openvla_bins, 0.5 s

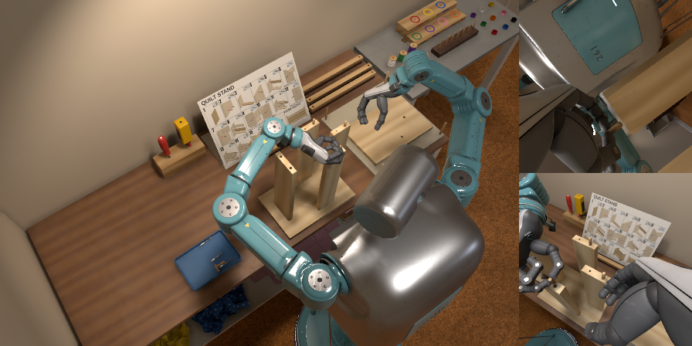R 335 -151 1423, -10 90 43, -60 -40 70, 38, tips 15 20 124, 21 74 125, 4 73 125. L 252 -82 1428, 89 -26 38, -42 -80 42, 0, tips 19 -37 106, 21 -54 108, 6 -45 63. Base. Camera 2397, -2 -51 -86

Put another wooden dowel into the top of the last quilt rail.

128 128 128 128 128 128 102 128 128 128 128 128 128 128 128 128 131 128 129 125 132 124 0 128 128 128 129 129 127 128 128 128 128 128 128
